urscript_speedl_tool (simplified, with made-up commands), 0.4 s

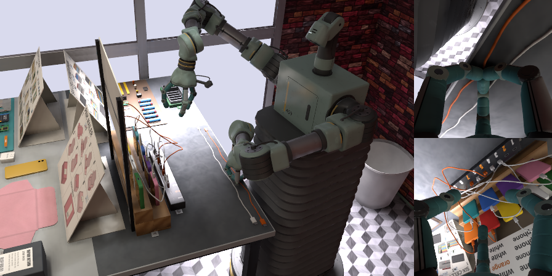R -79 809 1293, -17 97 -17, -68 -24 -69, 72, tips 0 -44 147, 38 22 147, -38 22 146. L 150 1115 1249, 0 100 0, -12 0 -99, 0, tips 0 7 133, 7 -4 133, -7 -3 133. Base. Camera 1116, 2 59 81, 100 -3 0

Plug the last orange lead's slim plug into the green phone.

right: speedl(in_tool([0.000, 0.000, 0.000, 0.00, 0.00, 0.00]), a=5)
right: rq_move(185)
right: set_thumb([0.000, 0.042, 0.000])
right: set_index([-0.036, -0.020, 0.000])
right: set_middle([0.033, -0.020, 0.000])
left: speedl(in_tool([0.034, 0.068, -0.126, 0.02, -0.13, 0.09]), a=5)
left: rq_move(255)
left: set_thumb([0.000, 0.000, 0.000])
left: set_index([0.000, 0.000, 0.000])
left: set_middle([0.000, 0.000, 0.000])
set_base([0.000, 0.000, 0.000])
